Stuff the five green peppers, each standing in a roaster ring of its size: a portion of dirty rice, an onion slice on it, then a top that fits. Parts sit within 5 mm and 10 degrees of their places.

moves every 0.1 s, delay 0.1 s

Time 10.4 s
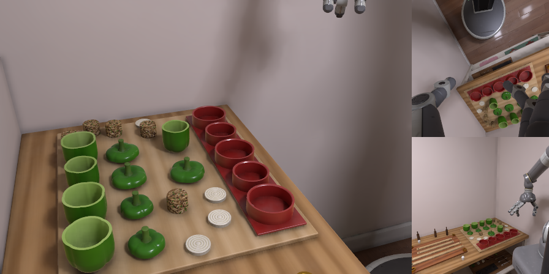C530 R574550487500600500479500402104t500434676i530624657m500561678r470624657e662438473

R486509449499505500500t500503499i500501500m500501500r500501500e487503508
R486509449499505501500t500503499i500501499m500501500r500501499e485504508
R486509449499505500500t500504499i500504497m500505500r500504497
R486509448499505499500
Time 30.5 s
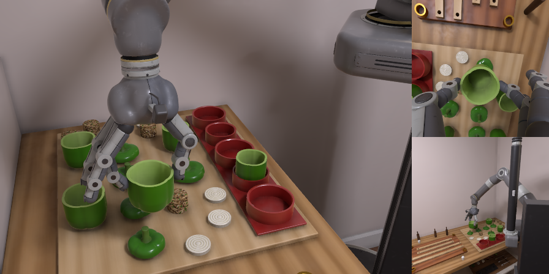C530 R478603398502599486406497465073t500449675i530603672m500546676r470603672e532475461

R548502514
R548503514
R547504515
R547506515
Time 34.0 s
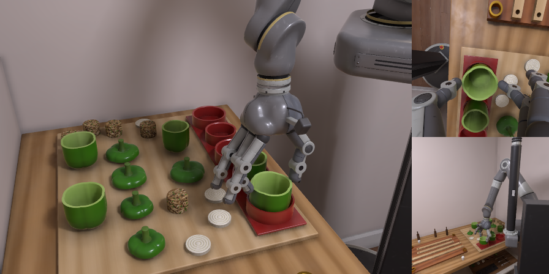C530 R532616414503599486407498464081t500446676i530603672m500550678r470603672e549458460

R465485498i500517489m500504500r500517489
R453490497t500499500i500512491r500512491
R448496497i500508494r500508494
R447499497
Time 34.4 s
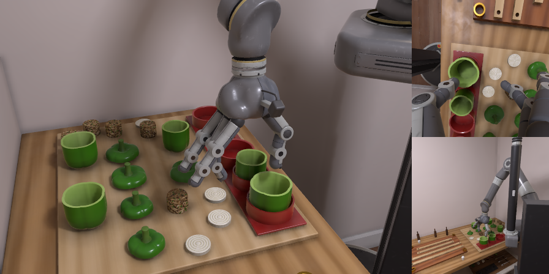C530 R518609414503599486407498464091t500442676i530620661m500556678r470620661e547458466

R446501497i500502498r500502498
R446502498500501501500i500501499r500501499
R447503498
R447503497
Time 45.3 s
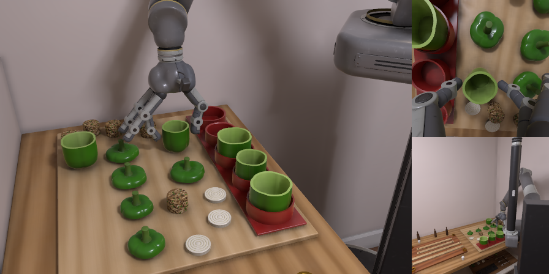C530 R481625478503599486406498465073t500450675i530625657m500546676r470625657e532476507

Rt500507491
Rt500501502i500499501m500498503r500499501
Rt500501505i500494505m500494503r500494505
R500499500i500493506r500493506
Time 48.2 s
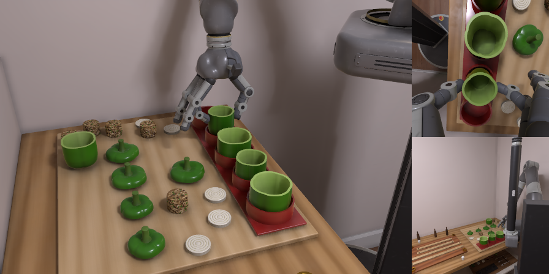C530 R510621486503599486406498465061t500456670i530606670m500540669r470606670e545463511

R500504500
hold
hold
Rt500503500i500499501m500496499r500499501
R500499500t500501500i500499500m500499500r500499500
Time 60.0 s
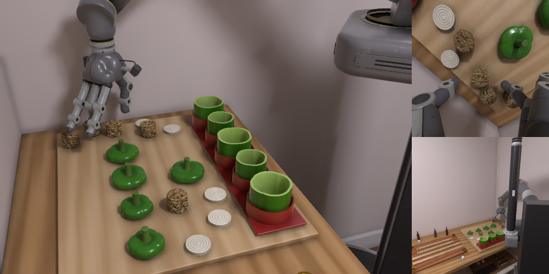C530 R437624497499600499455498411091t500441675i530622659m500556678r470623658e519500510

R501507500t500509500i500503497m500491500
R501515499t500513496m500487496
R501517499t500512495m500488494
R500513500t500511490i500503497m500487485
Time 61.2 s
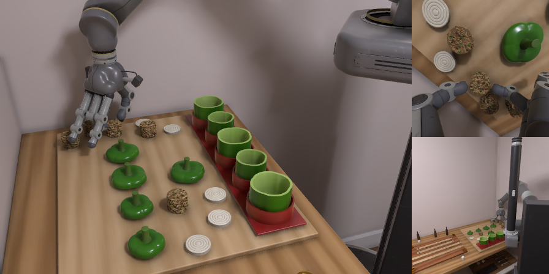C530 R437631497499600498455498411047t500463659i530621660m500533661r470622660e517505510

Rt500503499m500495499
Rt500503500m500495500
Rm500495500
Rt500505500m500495500
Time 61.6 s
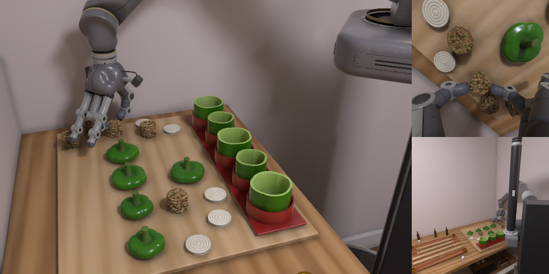C530 R437631497499600498455498411039t500466657i530624657m500528660r470620661e517505510

Rt500506500m500495500
Rt500501500m500499499
Rt500502499i500498502m500495498r500502498
R500500500t500502499i500493506r500498502
R500499500t500504499i500491508m500495498r500495504
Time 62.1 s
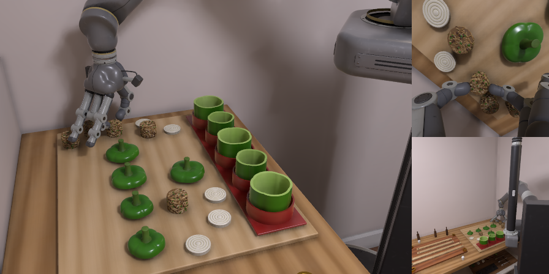C530 R437631497499600498455498411035t500468658i530624658m500526660r470620661e517505510

R500497500i500491507m500495498r500495504
R500495500i500493505r500495504
R502491500500501500500
R507485499500502500500
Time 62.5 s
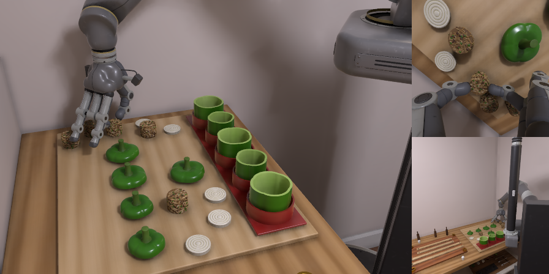C530 R437630497499600499455498411035t500468658i530611668m500526660r470614666e518504510

R517478498500504500500
R532474496501508500500i500504497r500499501
R543474494501510500500
R548478493500510499500
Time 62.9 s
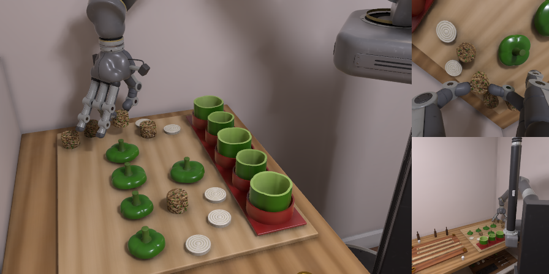C530 R445621496499600499449499414034t500468658i530607671m500526660r470612668e523491510

R549482493500511498500
R550484492501511498500e525464497
R551486492501511498500e526467495
R552488492500511499500
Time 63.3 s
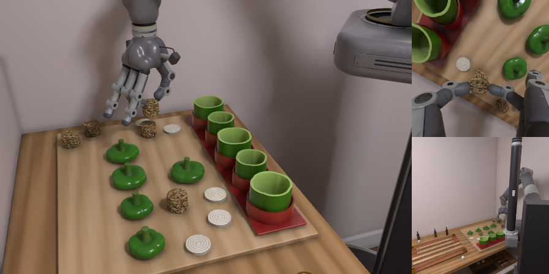C530 R467613492499600500435500424034t500468658i530607671m500526660r470611668e534473509

R552491492500510499500
R552493492500510498500
R551496492500511498500
R550499492501511498500
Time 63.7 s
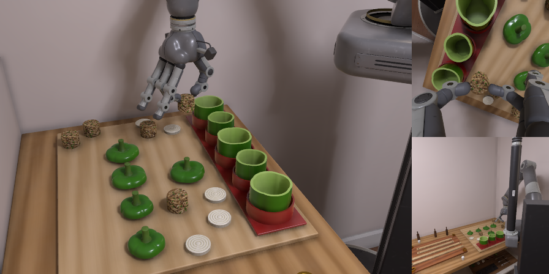C530 R490608489500600501423500436034t500468658i530607671m500526660r470611668e546460504

R543501493501509498500
R530503495500507499500
R517504498500505499500
R507502500
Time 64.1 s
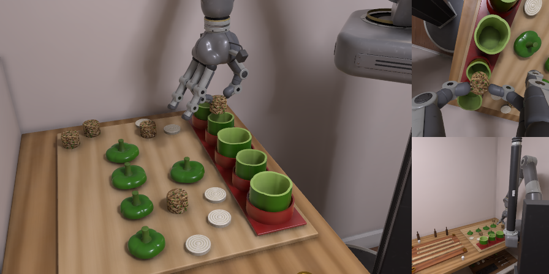C530 R509609486501600502415502447034t500468658i530607671m500526660r470611668e554453499

hold
hold
hold
hold
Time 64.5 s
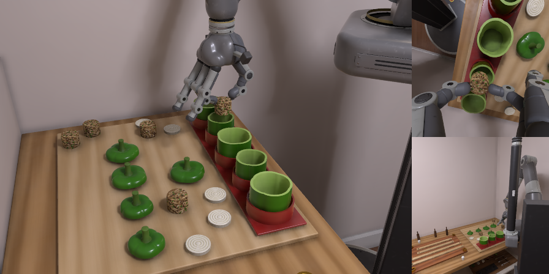C530 R510609486502600502414502449034t500468658i530606671m500526660r470611668e554453499

hold
R500500500
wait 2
R500506500
R500513499
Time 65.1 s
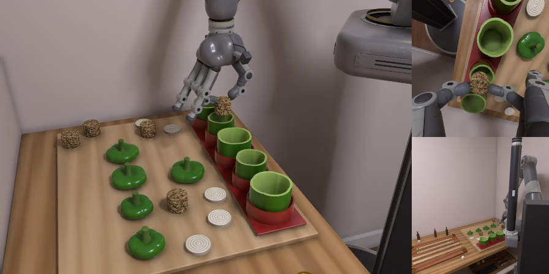C530 R510609486502600502414503449034t500468658i530606671m500526660r470611668e554453499

R499518499
R499519500
R500516500
R500510500t500504498i500504497m500495499
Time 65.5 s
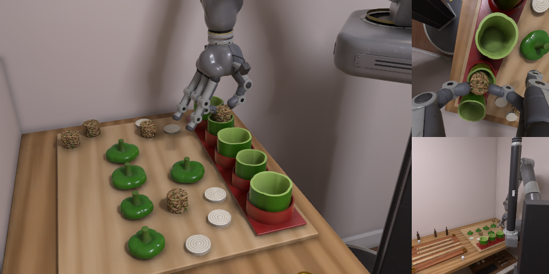C530 R510617486502600502414503449034t500468658i530606671m500526660r470611668e547457498

R500504500
hold
hold
Rt500502499i500503498m500497499
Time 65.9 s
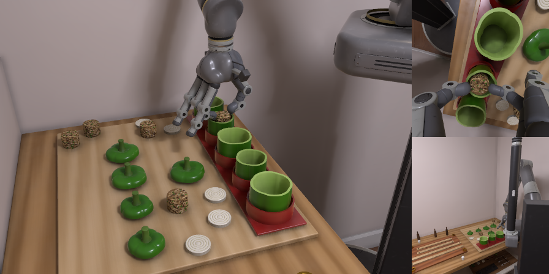C530 R510619486502600502414503449034t500469658i530606672m500526661r470611668e545459497

Rt500499500i500501500m500500499
Rt500498500m500502500
Rt500497500m500503500
Rt500494500i500505497m500507500r500503498
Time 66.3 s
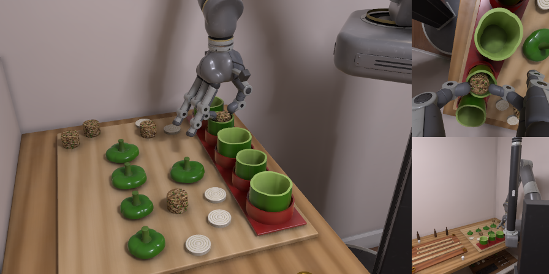C530 R510619486502600502414503449036t500468658i530606672m500527660r470611668e545459497

Rt500496500i500512492r500508494
Rt500498500i500512491
Rr500509492
Ri500505496r500506495
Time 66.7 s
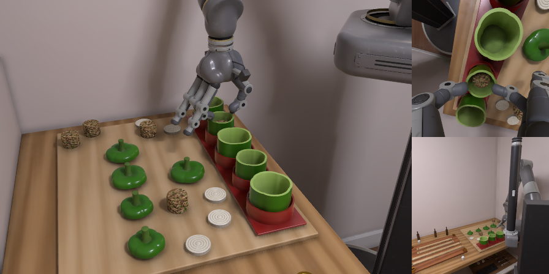C530 R510619486502600502414503449046t500464658i530614666m500533660r470617664e545459497

Ri500505496r500505496
Ri500505496r500505496
Ri500505496
Ri500505496r500502498
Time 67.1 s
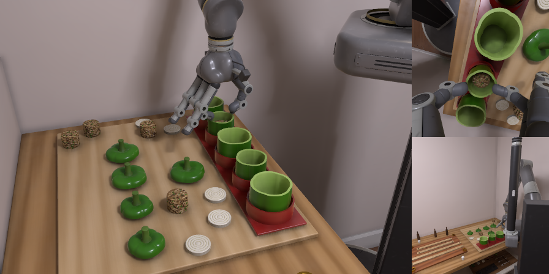C530 R510619486502600502414503449046t500464658i530618663m500534660r470622659e545459497

R496498501i500505495
R487494502500501500500i500504496r500501499
R474493504499502500500i500504496
R460496506499503500500
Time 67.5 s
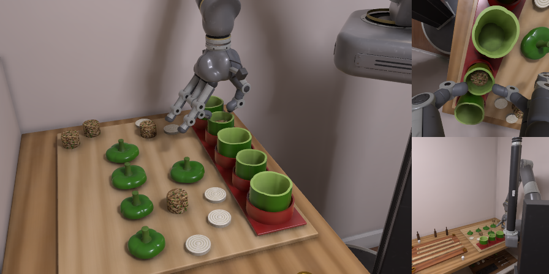C530 R507618486502600502414502449046t500464658i530620661m500534660r470624658e545459498

R451500507500503500500
R448503507500504501500
R448504507500504501500
R449504508500504501500
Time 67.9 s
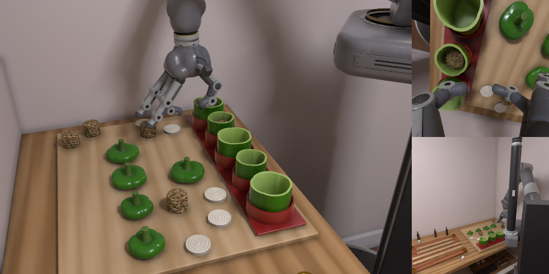C530 R484618489502600501411502455046t500464658i530621661m500534660r470624657e536469503

R449505507499503502500
R449506507499503502500
R449506507500504502500
R449506507500504502500
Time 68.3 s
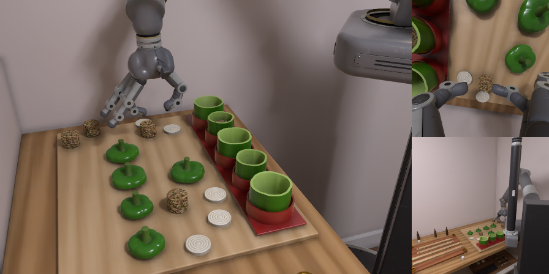C530 R464620492501600500409501459046t500464658i530621661m500534660r470624657e529478504

R449506507500504502500
R449505508500504502500
R450505507500503501500
R453505506500503501500
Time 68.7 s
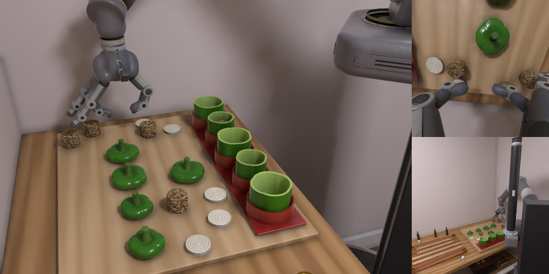C530 R441622495500600499406500465046t500464658i530621661m500534660r470624657e520494503

R460504506500503502500
R471501504500503502500
R482500503
R492500501
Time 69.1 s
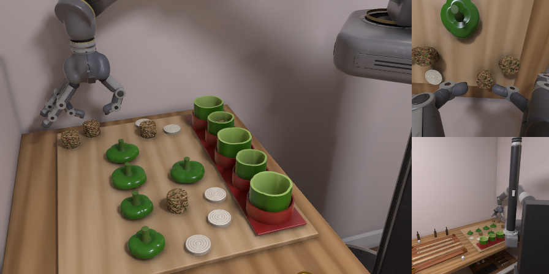C530 R423624497500600499405499470046t500464658i530621661m500534660r470624657e513514499

hold
hold
R500499501
hold
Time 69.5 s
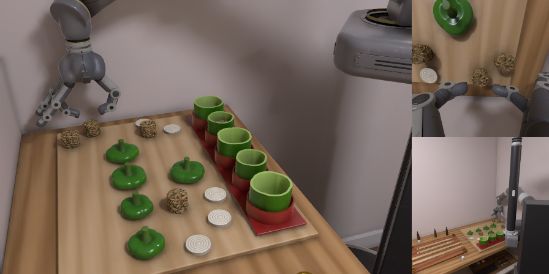C530 R422624498499600499405499470046t500464658i530621661m500534660r470624657e513514499

R500500500
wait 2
R500508499
R500516498
R500517498500501501500
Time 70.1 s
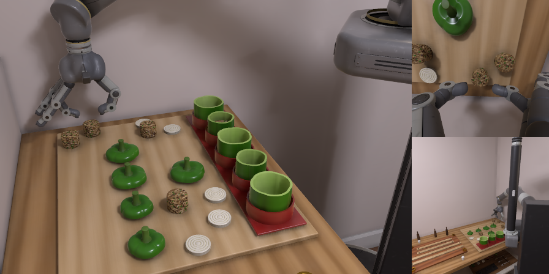C530 R422625498499600499405499470046t500464658i530621661m500534660r470624657e512515499

R500512500
R501506501
hold
hold
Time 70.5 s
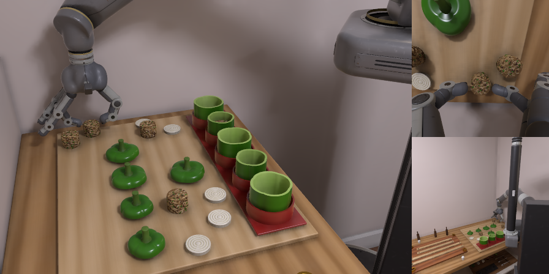C530 R422631497498600499405498470046t500464658i530621661m500534660r470624657e512518499

hold
R500500500t500503500i500504496m500496500
Rt500504500m500495500
Rm500495500
Rt500506500m500495500
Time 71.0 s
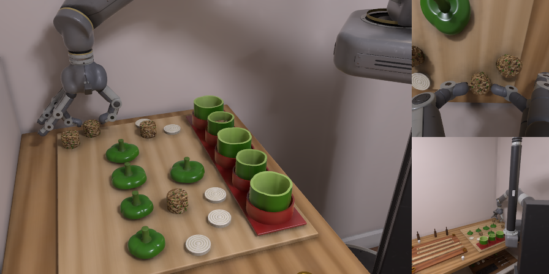C530 R422631497498600499405498470042t500466658i530620661m500531660r470624657e512518499

Rm500495500
Rt500501500m500499499
Rt500501499i500503497m500496498r500497502
Rt500502498i500499501m500495497r500493506
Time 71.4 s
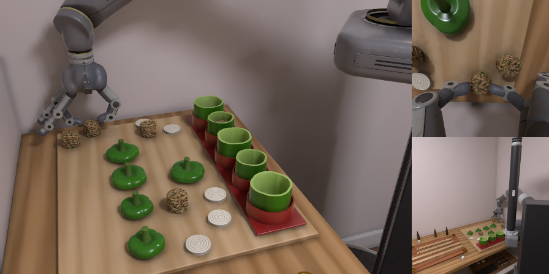C530 R422631497498600499405498470036t500469658i530620661m500528661r470624657e512518499

Rt500503499i500496503m500494498r500492506
R501499500i500495504m500495499r500492506
R501498500i500495504r500492506
R500496500i500495504r500492505
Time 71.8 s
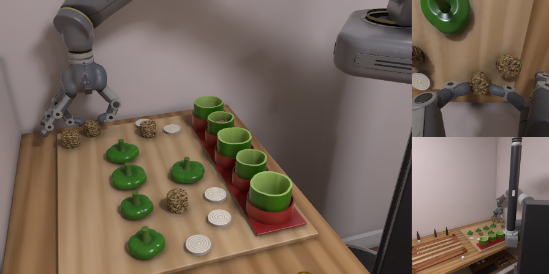C530 R422631497498600499405498470035t500469658i530616665m500527660r470616664e512518499

R500493500t500504499i500497502m500495498r500492505
R501487500i500498501r500492505
R505481501500499499500r500493504
R517476503i500497502r500494504
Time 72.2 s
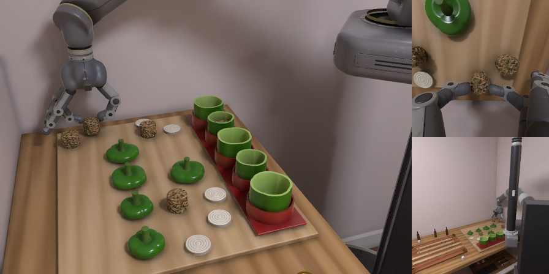C530 R422628497498600499405498470034t500469658i530611668m500527660r470606670e512515499

R532476505i500495503e516452514
R543478506501499499500e522448516
R548483507e524452513
R550488507i500497502
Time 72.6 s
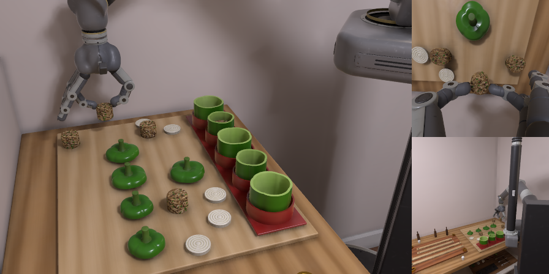C530 R435618499498600500405498469034t500469658i530607671m500527660r470601674e519496504

R551490507500499498500
R552491507
R552492508500499498500
R551494508500499498500
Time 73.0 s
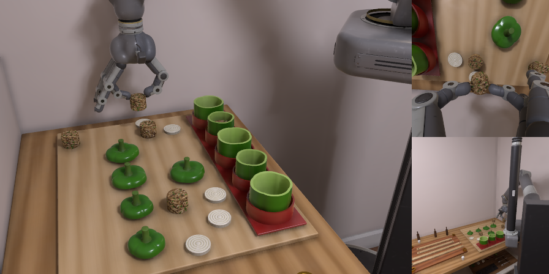C530 R460613503499600501405499468034t500469658i530604672m500527660r470601674e534474509

R551495507
R552495507500499498500
R551495508
R550497508500499498500
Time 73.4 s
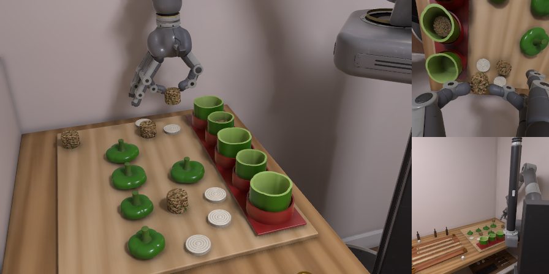C530 R483610506500600501406501466034t500469658i530604673m500527660r470601674e546462510

R547498507
R535499505
R522499503
R510500501
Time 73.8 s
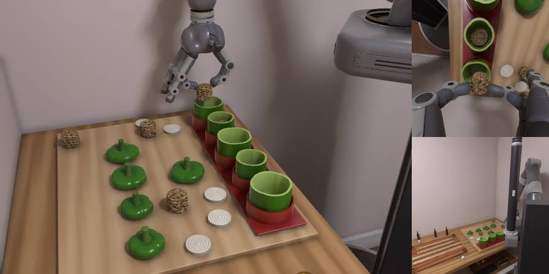C530 R500609509501600501406501465034t500469658i530604673m500527660r470600674e552457511

R502500500500499499500
hold
R500500500500500499500
hold
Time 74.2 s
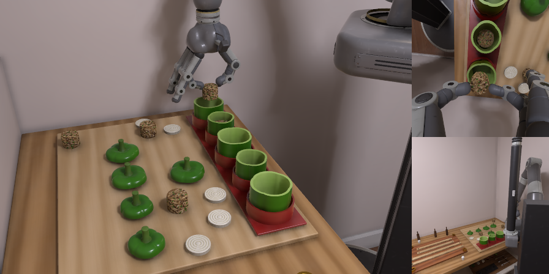C530 R503609509502600501407502465034t500469658i530604673m500527660r470600674e553456511

hold
hold
R500505501
R500512501
